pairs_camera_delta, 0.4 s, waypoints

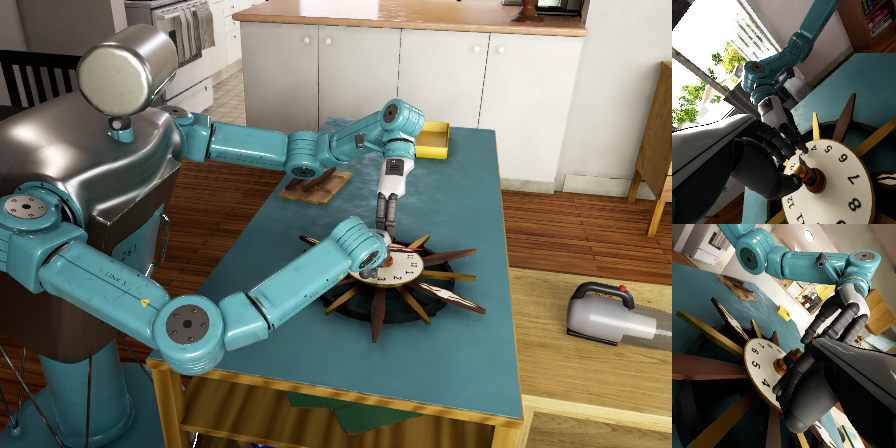R 75 95 1103, 11 71 70, 36 -68 64, 0, tips 21 44 80, 17 47 124, 6 44 74. L 99 8 1126, -2 93 38, 14 -37 92, 27, tips 15 -26 124, 24 -68 125, 6 -68 126. Base. Camera 655, 1 -88 -47

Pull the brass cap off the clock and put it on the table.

R: position x=+0 y=+5 z=+4 thumb thumb_x=+1 thumb_y=+1 thumb_z=+1 index index_x=-1 index_y=+2 index_z=+1 middle middle_x=+0 middle_y=+0 middle_z=+0 | L: position x=+0 y=+14 z=+9 grip=+1 thumb thumb_x=+0 thumb_y=+0 thumb_z=+0 index index_x=+0 index_y=+0 index_z=+0 middle middle_x=+0 middle_y=+0 middle_z=+0 | base forward=+0 left=+0 turn_left=+0.0
